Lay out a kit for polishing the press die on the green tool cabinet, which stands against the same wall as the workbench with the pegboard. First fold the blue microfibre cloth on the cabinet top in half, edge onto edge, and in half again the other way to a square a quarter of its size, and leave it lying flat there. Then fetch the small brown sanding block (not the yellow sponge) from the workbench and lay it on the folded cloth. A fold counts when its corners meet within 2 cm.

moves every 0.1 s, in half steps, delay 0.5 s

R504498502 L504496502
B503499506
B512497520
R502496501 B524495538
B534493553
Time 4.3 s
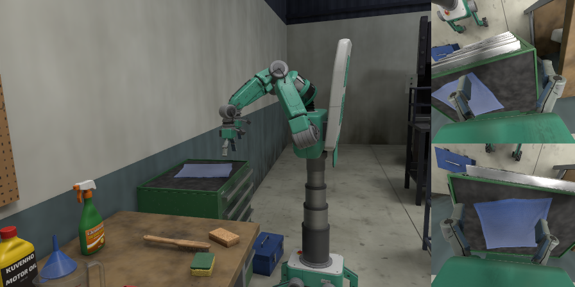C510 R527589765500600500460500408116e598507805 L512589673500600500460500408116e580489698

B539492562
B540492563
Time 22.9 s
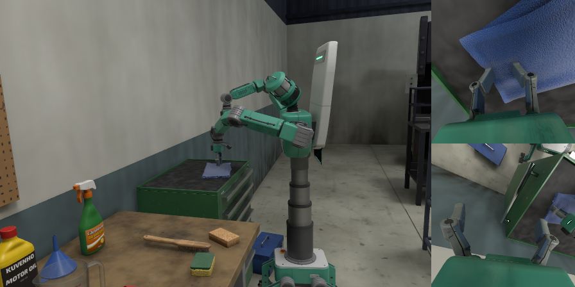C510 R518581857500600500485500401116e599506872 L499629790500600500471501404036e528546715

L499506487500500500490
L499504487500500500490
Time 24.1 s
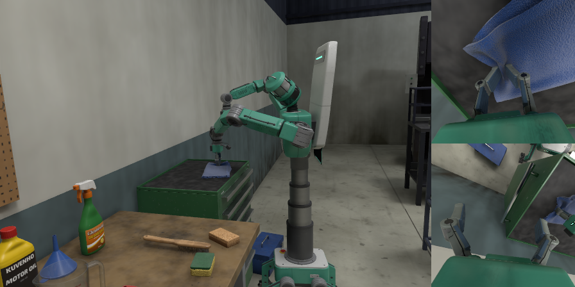C510 R518581857500600500485500401116e599506872 L498629786500600501471501404010e527544712

hold
L500482489502498501500
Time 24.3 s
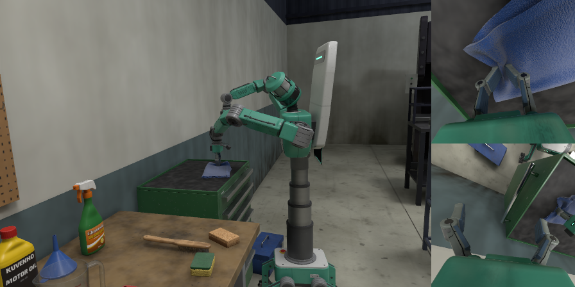C510 R518581857500600500485500401116e599506872 L498629786501600500471501404009e527544711

L501464478506494501500
L500444465515490500500
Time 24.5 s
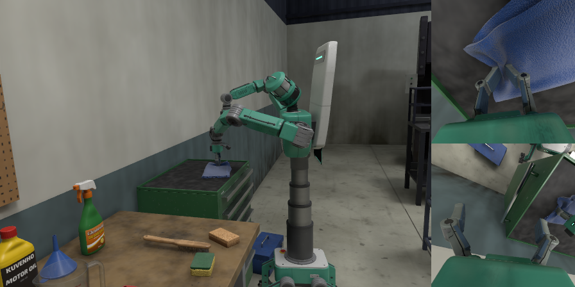C510 R518580857500600500485500401116e599506872 L498629786501600501471501404009e527544711

L503432455521486498500
L500430443525484498500e488450405
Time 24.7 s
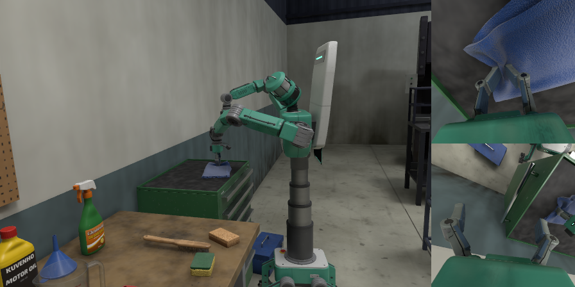C510 R518580857500600500485500401116e599506872 L498629786501600501471501404009e527544711

L499438434525484498500e489460394
L498448427528482497500
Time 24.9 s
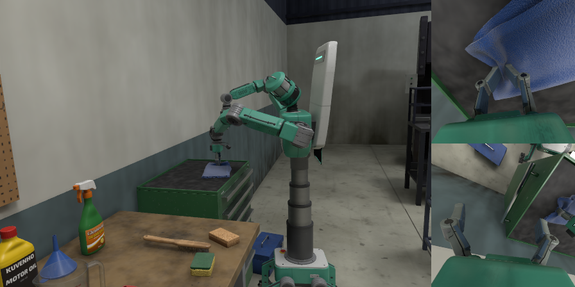C510 R517581857500600500485500401116e599506872 L497627785500600502472502404009e527543710

L498456422528482497500
L499468419528482497500
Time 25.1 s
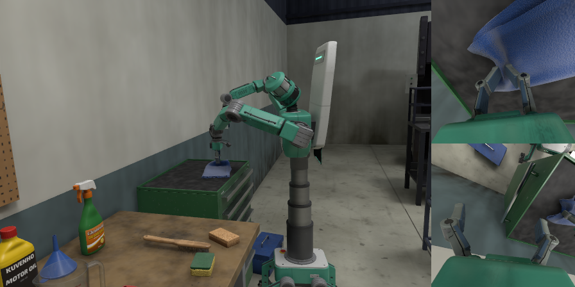C510 R517581857500600499485499401116e599506872 L497622781500600508476508403009e526537705

L499478419529480498500
L498496418529480498500e506506384
